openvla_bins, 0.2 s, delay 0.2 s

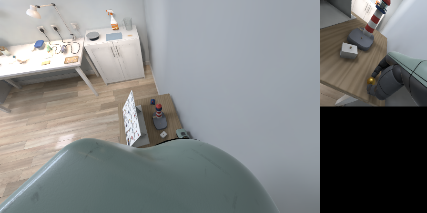R 161 278 1030, 0 53 85, -13 -84 53, 11, tips 20 35 147, 21 78 148, 8 52 86, -13 49 77. Base. Head 35 58. Camera 1803, 0 -53 -85

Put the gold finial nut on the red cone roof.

128 129 128 128 128 128 46 128 129 128 128 127 128 128 128 128 128 128 128 128 128 128 128 128
